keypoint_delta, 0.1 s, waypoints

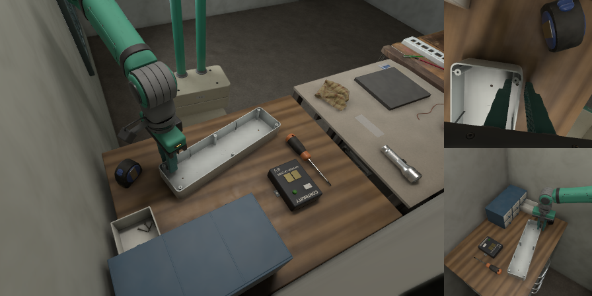R -113 585 379, 0 100 0, -63 0 77, 22. Camera 613, 5 80 60, 100 -6 0

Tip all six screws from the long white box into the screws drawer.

R500506500499499499499499499
